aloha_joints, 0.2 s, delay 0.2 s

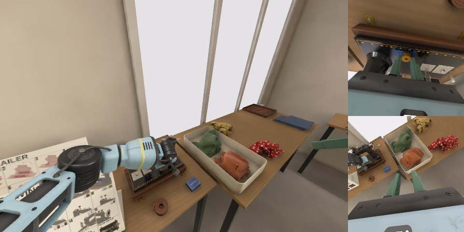R joints 132 96 -89 128 -86 78 22, 375 -409 1250, 66 17 -73, 24 -97 -1, 30. L joints 90 8 -106 65 -114 71 -85, 585 73 891, 32 17 -93, -48 88 0, 23. Torso joints 508. Base. Camera 117 1 1463, 89 2 -45, 2 -100 0
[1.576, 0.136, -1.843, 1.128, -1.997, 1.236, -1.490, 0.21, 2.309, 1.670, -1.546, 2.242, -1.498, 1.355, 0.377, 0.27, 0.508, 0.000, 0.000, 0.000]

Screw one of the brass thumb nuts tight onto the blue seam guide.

[1.598, 0.283, -1.867, 1.282, -1.964, 0.968, -2.134, 0.35, 2.308, 1.670, -1.547, 2.240, -1.499, 1.354, 0.375, 0.27, 0.508, 0.000, 0.000, 0.000]
